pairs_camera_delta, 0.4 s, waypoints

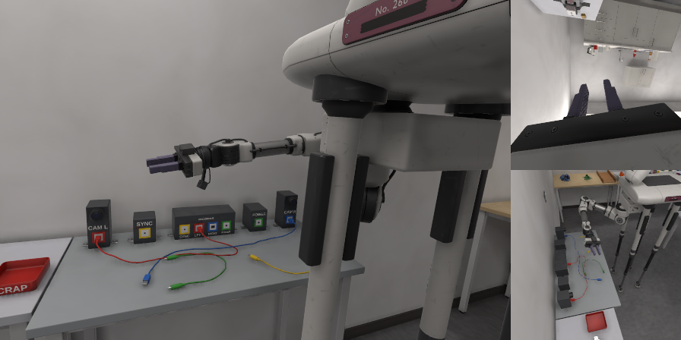R -276 -11 754, -87 17 -46, 48 48 -73, 29. Base. Camera 468, 6 -98 -18

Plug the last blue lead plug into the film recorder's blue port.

position x=-74 y=+31 z=-15 rotation rx=-30.2 ry=+18.4 rz=-15.4 | base forward=+0 left=+0 turn_left=+0.0
